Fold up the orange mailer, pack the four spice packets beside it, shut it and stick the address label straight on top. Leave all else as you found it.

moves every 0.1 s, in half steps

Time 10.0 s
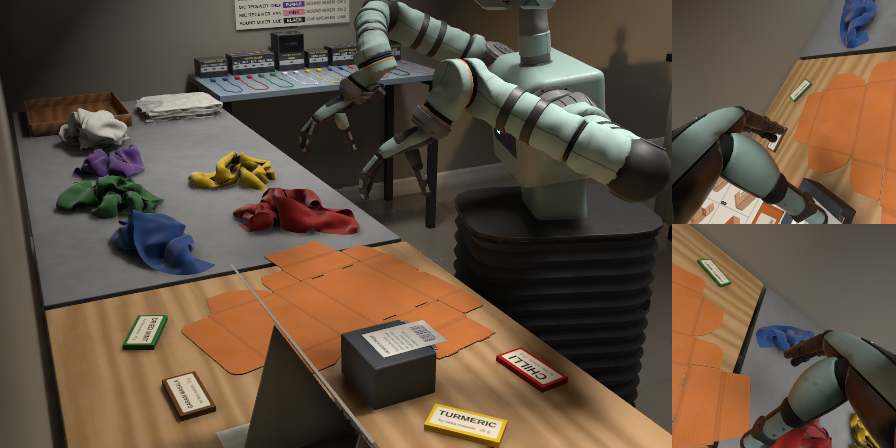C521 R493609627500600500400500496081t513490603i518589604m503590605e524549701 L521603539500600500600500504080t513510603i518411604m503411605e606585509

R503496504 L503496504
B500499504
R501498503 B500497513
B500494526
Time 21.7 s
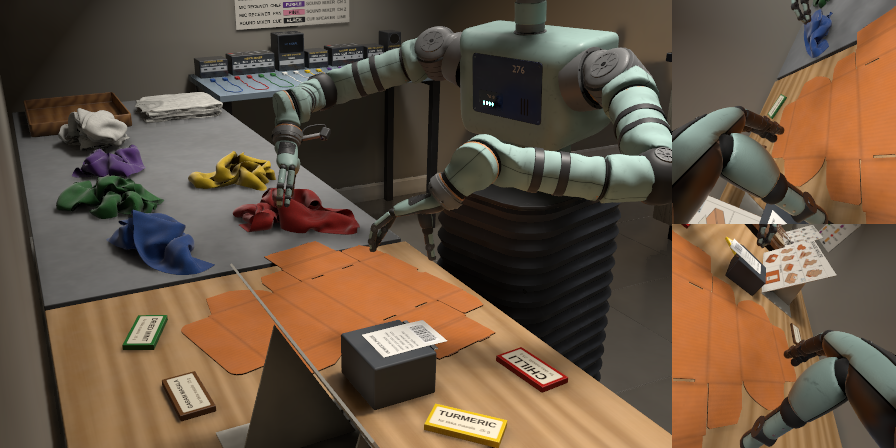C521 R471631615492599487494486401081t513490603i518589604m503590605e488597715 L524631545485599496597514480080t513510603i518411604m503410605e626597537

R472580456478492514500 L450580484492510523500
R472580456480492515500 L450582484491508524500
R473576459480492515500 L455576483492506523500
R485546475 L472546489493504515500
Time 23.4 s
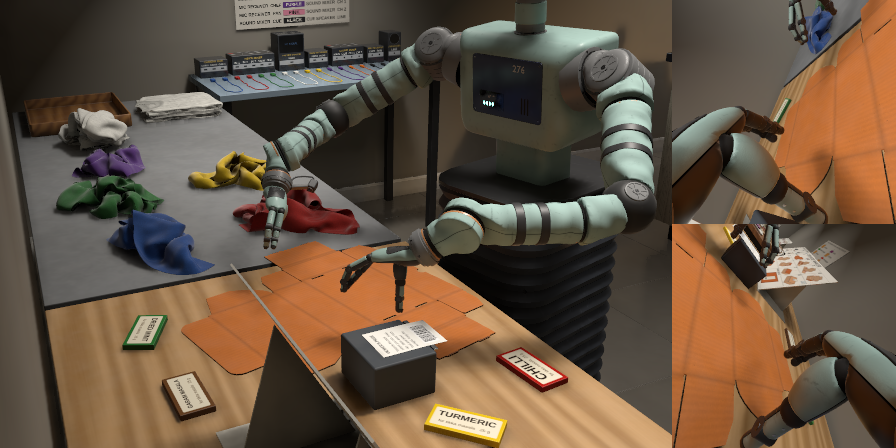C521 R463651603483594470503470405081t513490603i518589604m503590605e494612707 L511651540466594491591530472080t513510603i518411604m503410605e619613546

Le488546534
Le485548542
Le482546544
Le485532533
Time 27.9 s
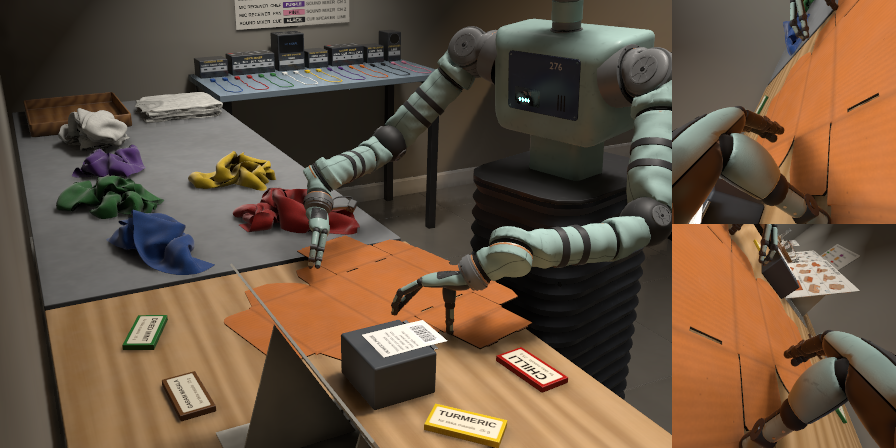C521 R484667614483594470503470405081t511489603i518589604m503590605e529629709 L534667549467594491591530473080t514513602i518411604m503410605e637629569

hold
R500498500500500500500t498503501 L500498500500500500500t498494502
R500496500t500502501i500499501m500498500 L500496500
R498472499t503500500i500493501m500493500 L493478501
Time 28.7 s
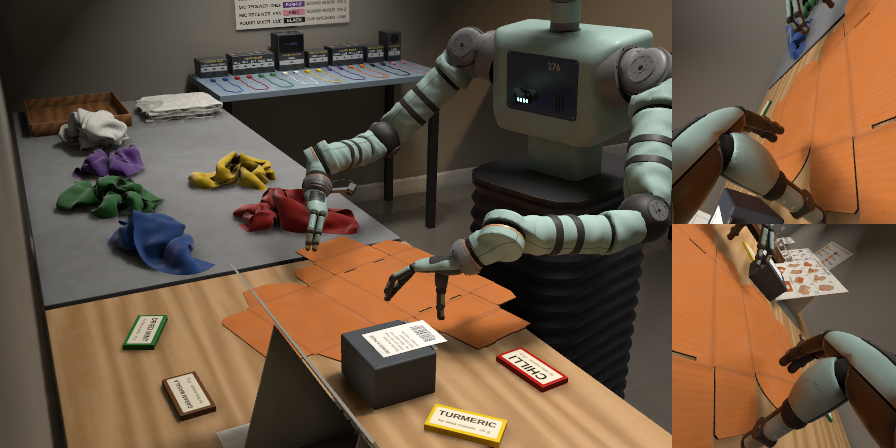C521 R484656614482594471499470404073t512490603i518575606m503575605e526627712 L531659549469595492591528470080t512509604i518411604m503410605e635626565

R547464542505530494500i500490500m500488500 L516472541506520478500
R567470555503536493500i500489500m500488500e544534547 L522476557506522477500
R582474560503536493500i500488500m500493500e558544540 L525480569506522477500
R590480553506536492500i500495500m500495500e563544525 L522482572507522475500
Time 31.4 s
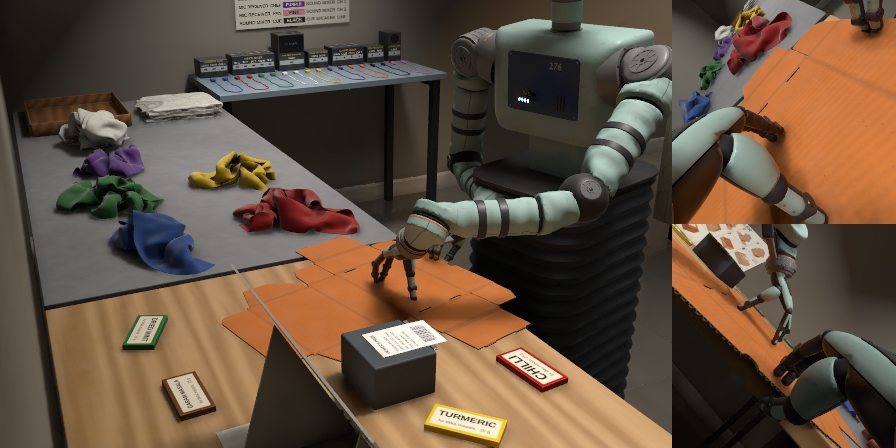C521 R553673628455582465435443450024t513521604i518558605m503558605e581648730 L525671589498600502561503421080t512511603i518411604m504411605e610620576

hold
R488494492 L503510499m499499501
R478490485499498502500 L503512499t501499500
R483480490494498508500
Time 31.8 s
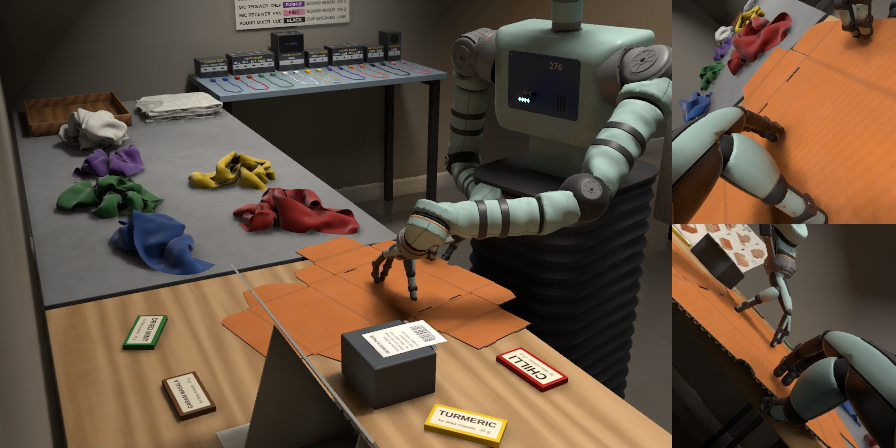C521 R551672626455582464436442450024t513521604i518558605m503558605e580648728 L525671589498600502561503421080t513511603i518411604m504410605e610620576

R491470496490500513500
R492462494493500510500t500501500e488500497 L502512501m499499502
R488460492t500503500e486500491
R490474493t500506499
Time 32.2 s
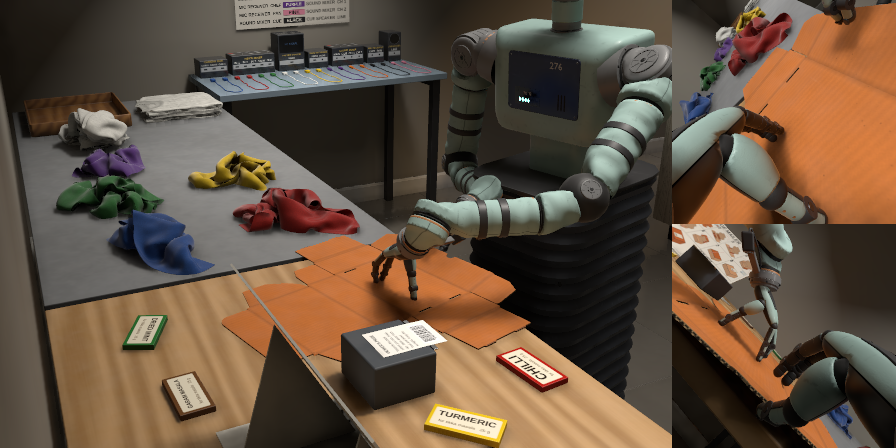C521 R548664625449577461440436452031t512514605i518558605m503558605e577648728 L525670589497600503561504421080t513511603i518411604m503409606e610620576

R495488497t500508499 Lm500500501
Rt500510499
Rt501511498 Lm500501501
Rt501512498
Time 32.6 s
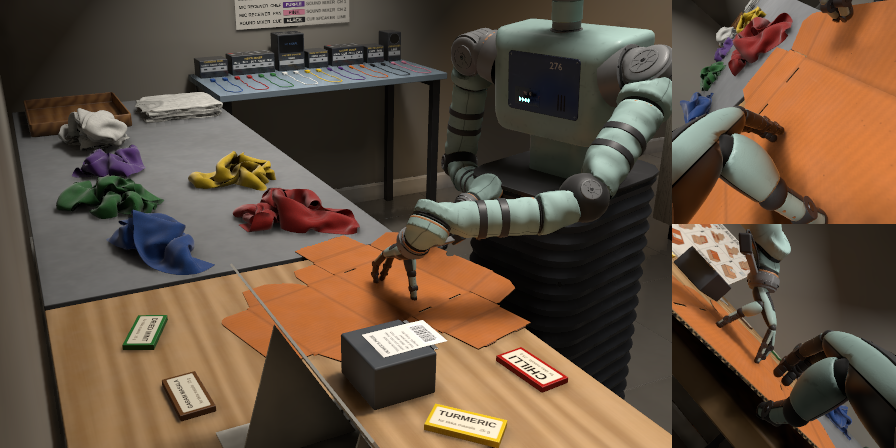C521 R548664625449577461440436452029t512516605i518558605m503558605e577648728 L525670589497600503561504421080t512511603i518411604m503410606e610620576

R494490495t501512498 Lt501498500
R487476490t500512498 Lm500501500
R480466486
R475464482t501511498 Lt502496501
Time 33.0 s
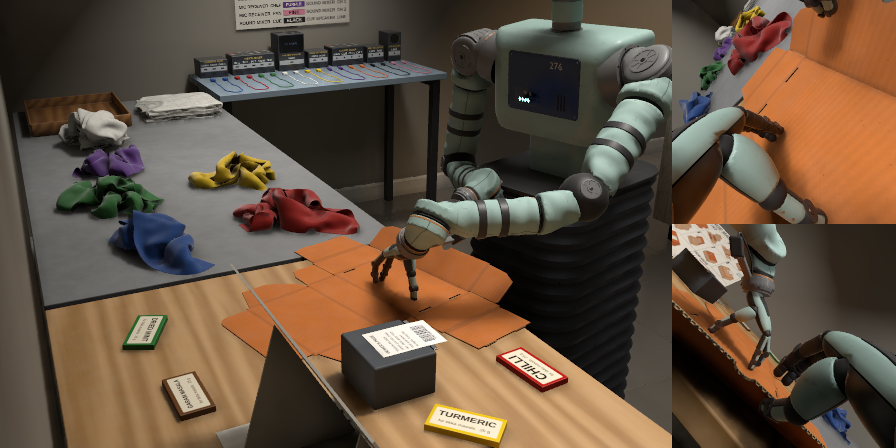C521 R546659623450577461440436452025t512520604i518558605m503558605e576648726 L525671589498600502561503421080t512511602i518411604m503409605e610620576

R474468479 Lt502495502m501502501
R473474478t501510498 Lt502494502
R469480477 Lt502492502m501503501
R468486474t502508499e473500472 Lt502493502
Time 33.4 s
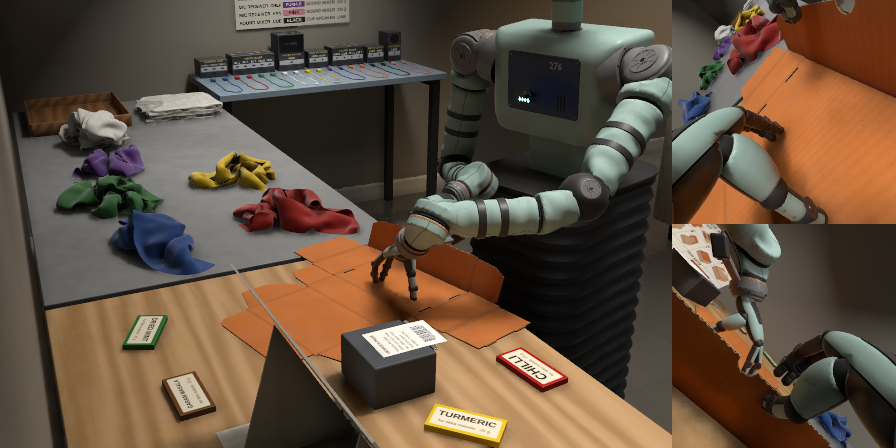C521 R540655618450577461440436452021t512524604i518558605m503558605e574649721 L525671589498600502561503421080t513510603i518411604m503409605e610620576

R468490474t502506499e472500474 Lt502494501m501503502
R467496476e476498476 Lt502495501m501504502
R467500476t502504499e478498476 Lt502496500
R467506476t501503499e480498477 Lm501505502
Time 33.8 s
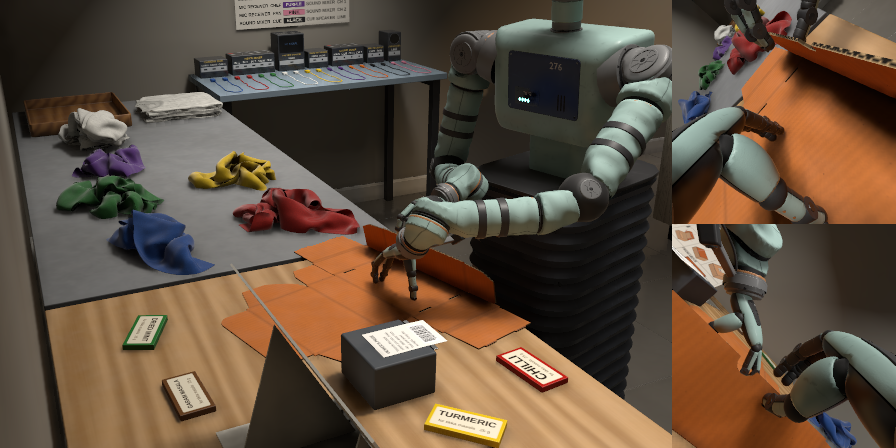C521 R533654613449577461440436452020t513525604i518558605m503558605e568649716 L525670589498600502561503421080t513510603i518411604m503408605e610620576

R469514477t501502499e481496480
R471520478t501501500e481496480 Lm501506502
R475520482e483496483
R485514489t501500500 Lt501497501
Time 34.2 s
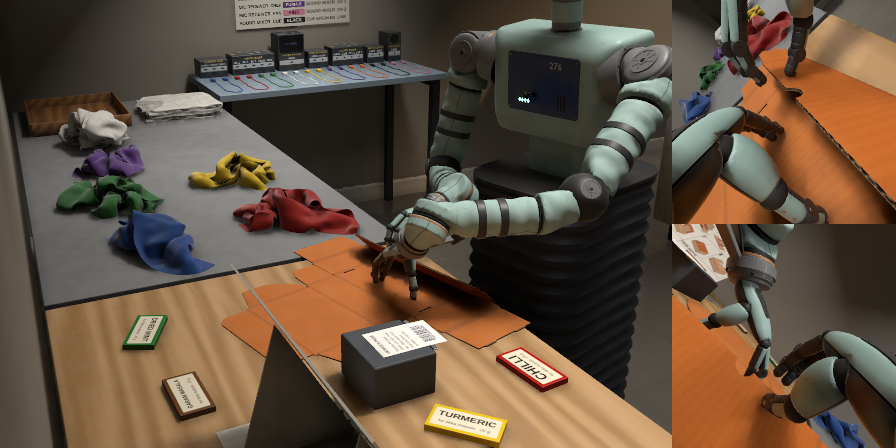C521 R528658609449577461440436452021t513524604i518558605m503558605e564648712 L525670589498600502561503421080t513509602i518411604m503409605e610620576

R492506494t501499500 Lm501506502
hold
Rt501499501 Lm502507501
Rt501498501
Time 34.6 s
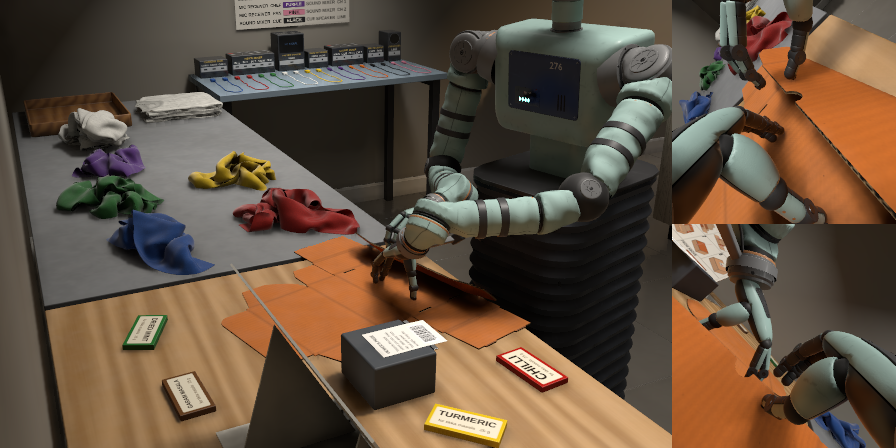C521 R528658609450577461440436452022t513523604i518558605m503558605e564648711 L525670589497600502562503421080t513510602i518411604m503410605e610620576

hold
Rt501498501
Rt500497501
Lm503507502
Rt500496501
hold
Lm503508502
Rt501495501
R498504499
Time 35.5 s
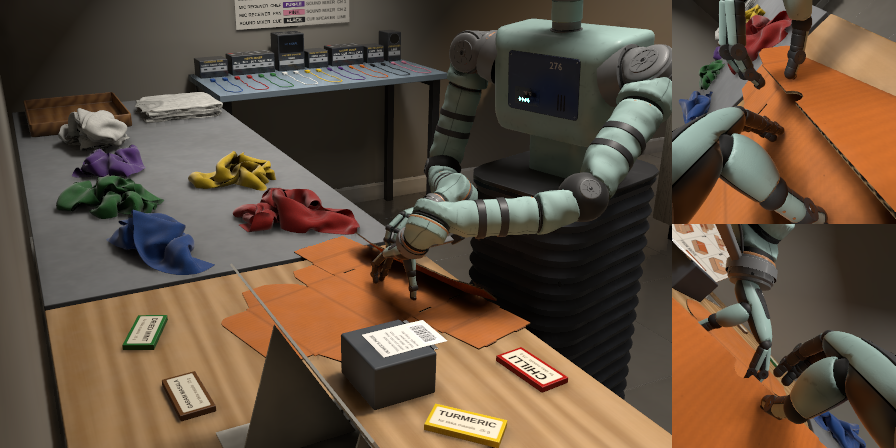C521 R528658609450577461440436452022t513523604i518558605m503558605e564648711 L525670589498600502562503421080t513510603i518411604m503409605e609620576

R505498504
R514490513t500494501
R528480524502500496500 Lm502509502
R538478531507500490500
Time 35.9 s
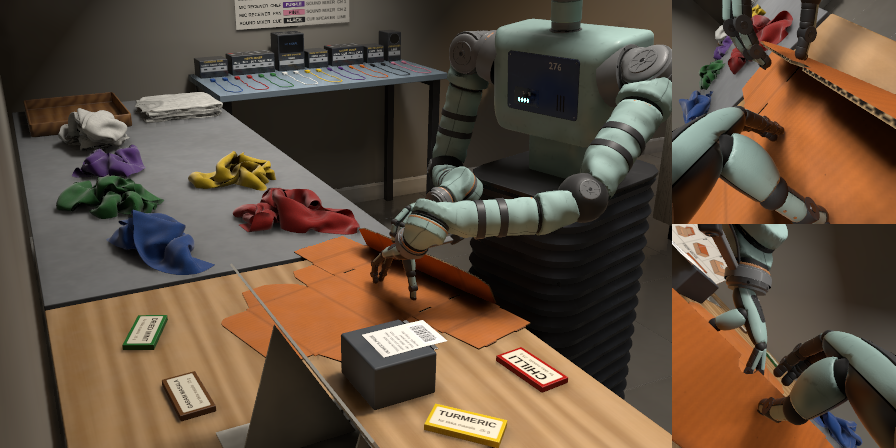C521 R531656611451578461439437452026t513519605i518558605m503558605e567648714 L525670589498600502562503421080t514510603i518411604m504410605e610620576

R540484532511500485500 Lt499496500
R538492531514500484500e532504508 Lm501509502
R536500528514500484500t500501500e531504505
R527502522511500485500t500503499e525502503
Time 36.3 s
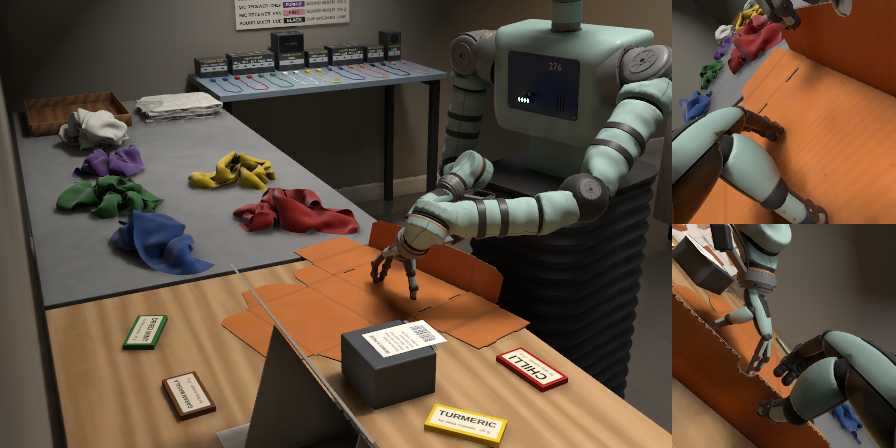C521 R540655619461587469432451446027t513518605i518558605m503558605e574649716 L525670589498600502562503421080t514510602i518411604m504409605e610620576

R513500510t500504499 Lt499496501
Lm501510502
hold
hold
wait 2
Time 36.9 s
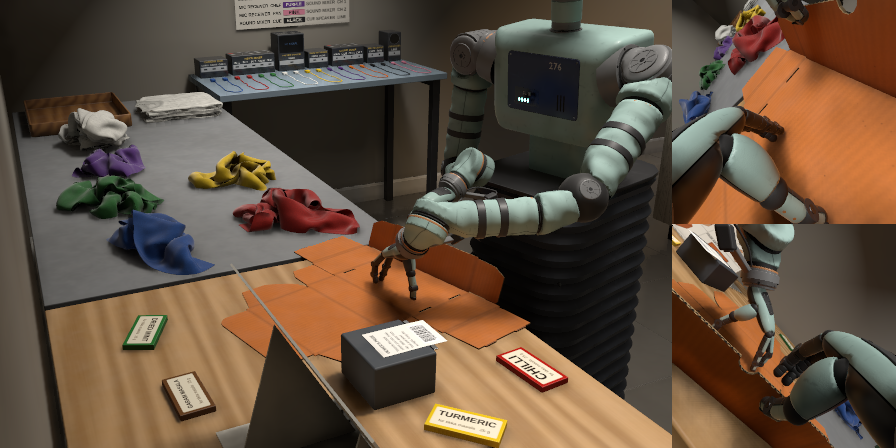C521 R541655619463588471431453445024t513521604i518558605m503558605e575650716 L525670589498600502562503421080t513510602i518411604m503410605e610620576

R507482503504500497500t500498500i500502500m500502500 L507486494498496499500t499494502i500501500
R512466508505500494500t500497500i500503500m500503500 L512460488496488500500t499485503i500506501m500509500
R510464511506498492500e501500487 L514440484496480503500t500483502i500511501m499508499
R505470518507496494500e478498494 L521436483497474505500i500514501m499509499
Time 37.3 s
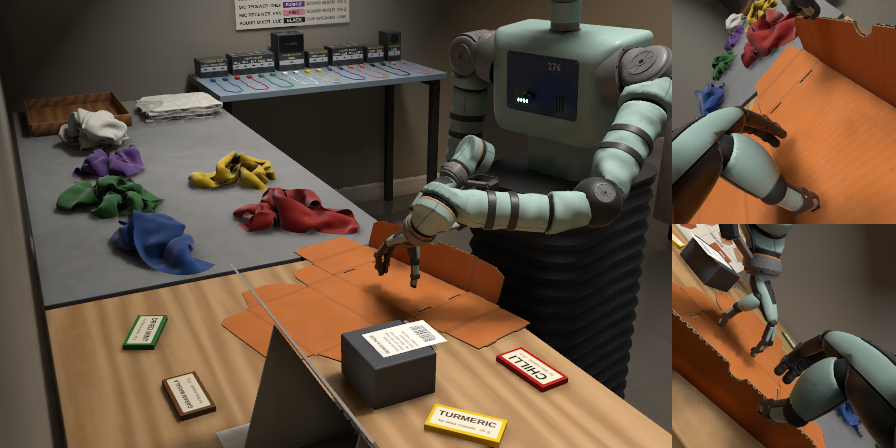C521 R543649621468591474429459443029t513518604i518560605m503560605e577650714 L527662586496600500570502429061t513495605i518420605m504421605e615620571

R493474530506496496500e467496509 L535434477496462509500t500492500i500512500m500512500
R482478538506494496500e470496521 L548432472495452511500t500494499i500511500m500512500
R474482545506494496500e475494530 L564436470497446512500t500494500i500511500m500512500e589516471
R469486552508494497500 L574444473497444512500t500493500i500510500m500505500e592520483
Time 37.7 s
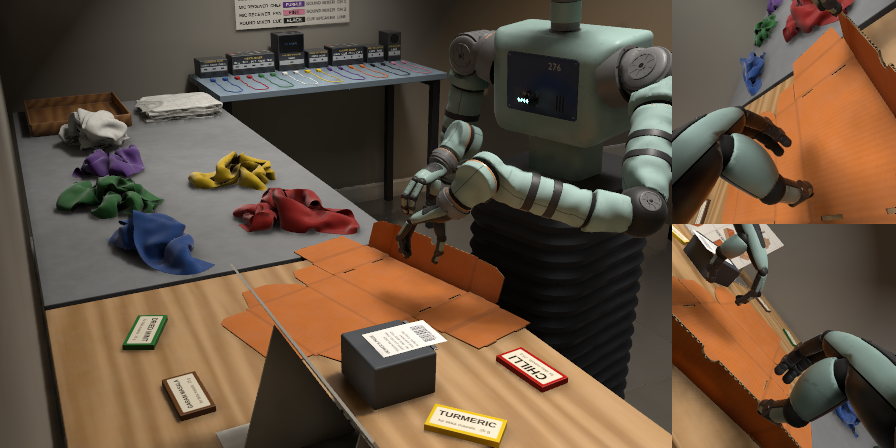C521 R539645630472593477431463438030t513518604i518561605m503561605e571649719 L539648580489599493591507459039t513487605i518435606m503436605e632622563

R468490549508494497500 L577464485499444513500t500498500i500505500m500505500e589526499
R466496544505494498500 L579482497500444513500t500497500i500503500e586538518
R465500543504494497500 L588496506502444514500t500494499i500506499m500503499e591548538
R465502543504494497500 L595504513502444514500t502479495i500515497m500507498e596552555
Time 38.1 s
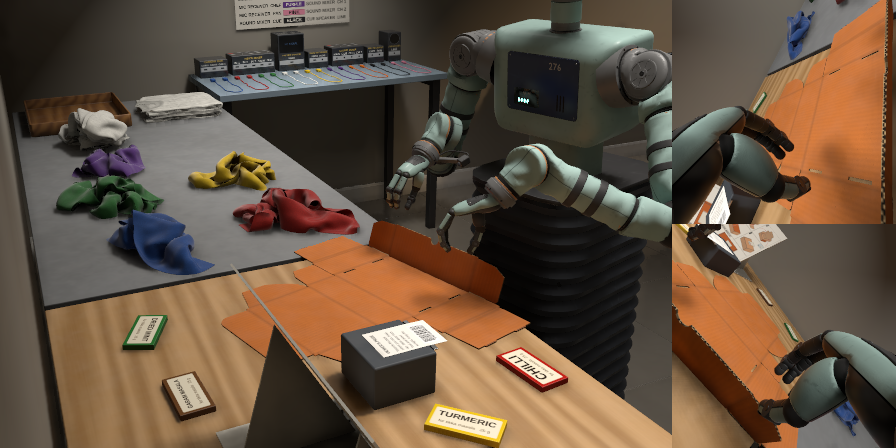C521 R532645639474594479433467433030t513518604i518561605m503561605e565646729 L554645579483598489599516495030t513483605i518440605m504439605e652630566

R464506540504496500500 L595508518504444515500t500499500i500499500m500501500e593554576
R465510537504496500500 L587510516504444515500i500495501m500499501
R470514526503496499500 L566514511502446514500m500497501
R474520514503496499500 L541522506503452512500
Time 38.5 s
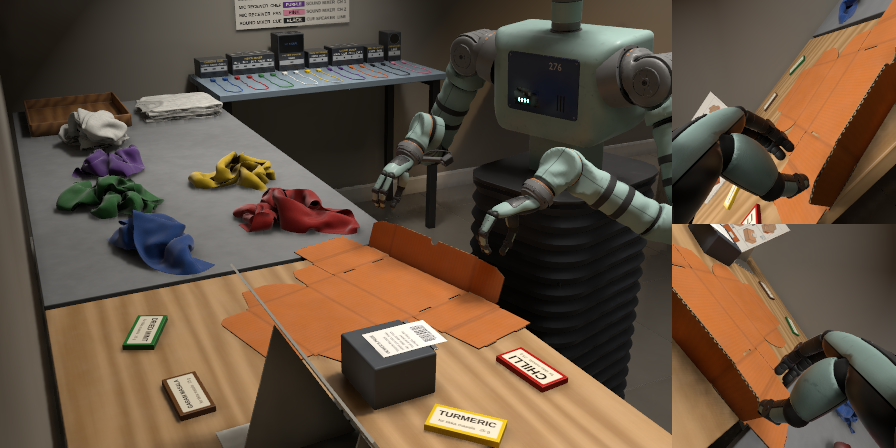C521 R524648647476595481436470430030t513518604i518561605m503561605e560642739 L573648581477596483587528539028t513481605i518440606m504440605e670641584

R479536501 L515538500501472507500
R485550493 L496552494499490502500
R492550489 L490552489
R493540492 L493540492
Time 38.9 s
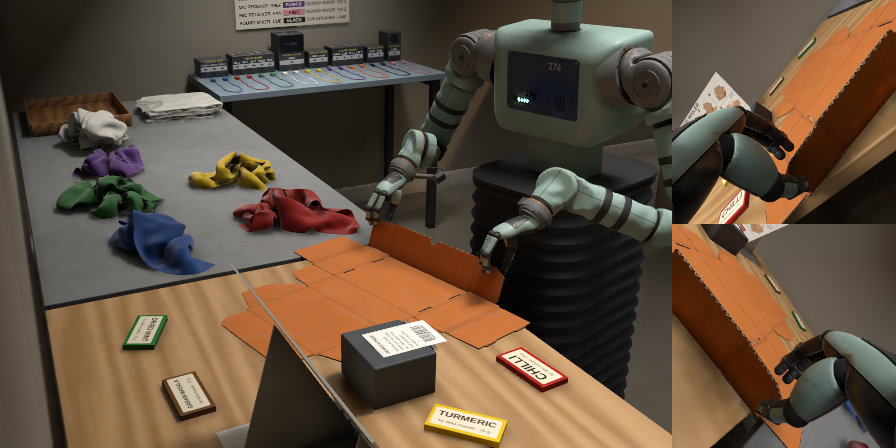C521 R521657645476595481436470429030t513518604i518561605m503561605e559641741 L572657580476595481583530547029t513481605i518440606m503439605e673643591

R497520496 L497522496
R502504501
hold
hold
Rt500503500i500498500m500497500 Lt500496500i500504500m500503500
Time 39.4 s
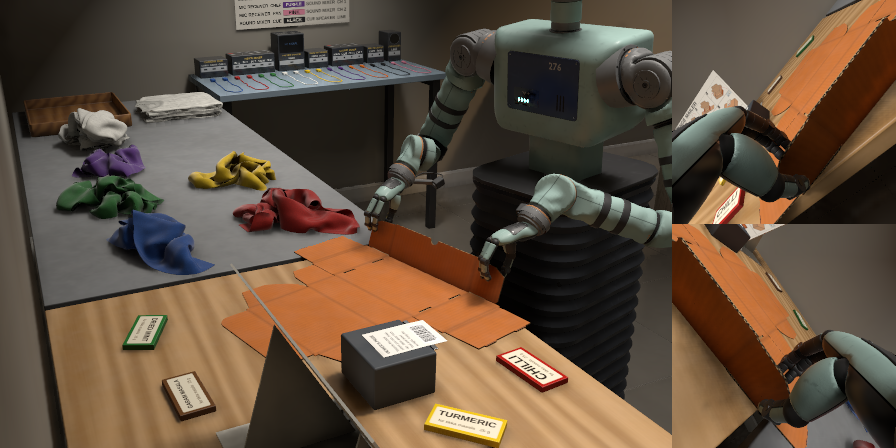C521 R520660645476595481436470429030t513518604i518561605m503561605e560641741 L572660580476595481583530547029t513481605i518440606m503439605e674643591

Rt500505500i500496500m500495500 Lt500493500i500506500m500505500
Rt500505500m500495500 Li500506500m500505500
Rt500504500i500496500m500495500 Lt500495500i500506500m500505500
Rt500504500i500496500m500495500 Lt500495500i500506500m500505500
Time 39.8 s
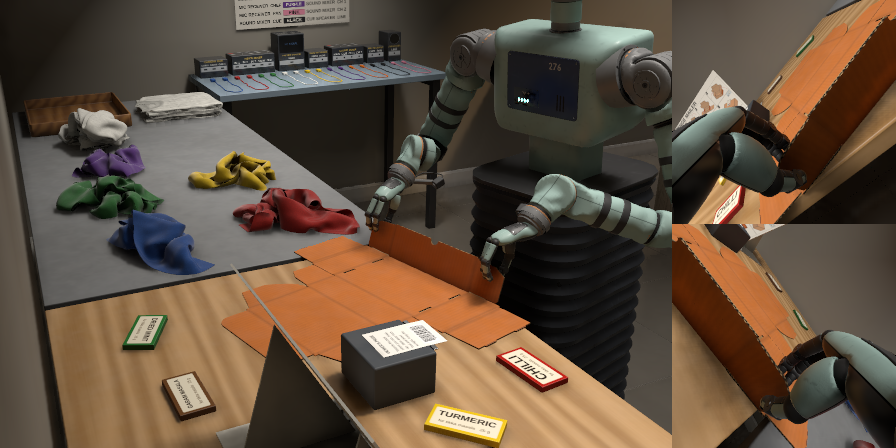C521 R520660645476595481436470429021t513522604i518557605m503556605e560641741 L572660580476595481583530547018t513475605i518446606m504444605e674643591

Ri500496500m500495500 Lt500495500i500506500m500505500
Rt500503500i500496500m500495500 Lt500495500i500507500m500505500
Rt500504500i500496500m500495500 Lt500495500i500507500m500505500
Ri500496500m500495500 Lt500495500i500507500m500505500
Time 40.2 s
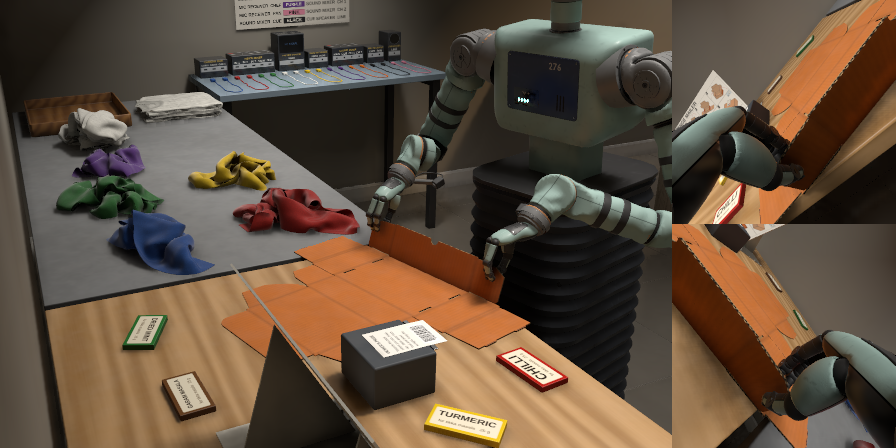C521 R520660645476595481436470429011t513527604i518552605m503549606e560641741 L572660580476595481583530547004t513469605i518454606m504451606e674643591

Rt500504500i500496500m500494500 Lt500494500m500506500
Rt499504500i500495500m500494500 Lt500499499i500503499m500506499
Rt499504500i500495500 Lt500492497i499506498m500501499
Rt500504500i500495500 Lt501486495i499511496m500501498
